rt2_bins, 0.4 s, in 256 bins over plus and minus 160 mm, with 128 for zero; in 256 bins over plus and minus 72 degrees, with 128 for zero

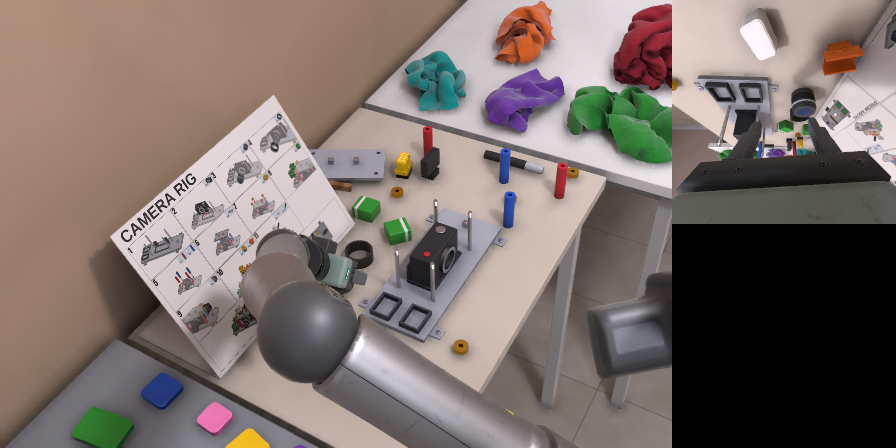R 562 -266 109, 5 -63 -78, 99 13 -4, 67. Base. Camera -17 444 1063, 46 -57 -68, -83 -55 -10

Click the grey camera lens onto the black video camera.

0 161 124 101 119 124 116 100 128 128 128
